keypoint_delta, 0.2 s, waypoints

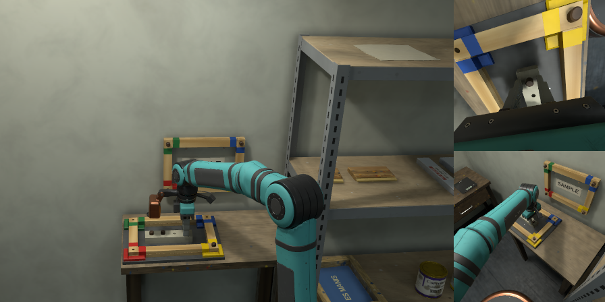R -91 1032 1633, -1 100 0, 14 0 -99, 30. Base. Camera 1882, 2 40 91, 100 -5 0

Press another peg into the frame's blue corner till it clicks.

R500499500504501473497501529 B500500500
